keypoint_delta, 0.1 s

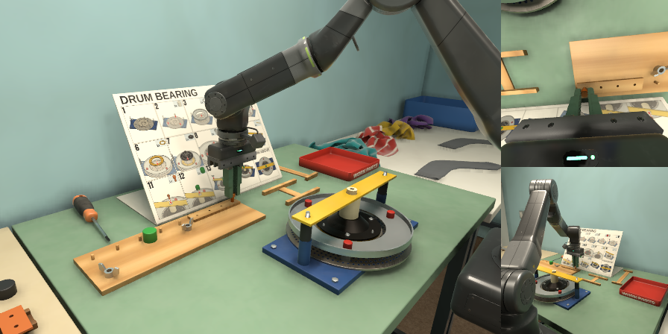R -35 344 774, 0 100 0, -71 0 -70, 12. Base. Camera 1239, 1 34 94, 100 -2 0

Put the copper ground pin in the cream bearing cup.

R510473495491500491509500508 B500500500
